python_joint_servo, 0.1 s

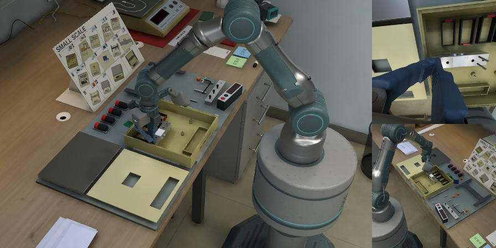R joints -22 32 105 0 43 -137, 521 197 76, 0 0 -100, -35 -94 0, 0. Torso joints 69. Base. Camera -149 1273 1259, 33 -67 -66, -89 -45 1
arm.servo_j([-0.383, 0.550, 1.840, -0.004, 0.753, -2.397])
arm.gripper.move(0.000)
torso.move(0.069)
base.move(0.000, 0.000, 0.000)

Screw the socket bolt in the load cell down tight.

arm.servo_j([-0.370, 0.581, 1.844, 0.010, 0.719, -1.915])
torso.move(0.068)
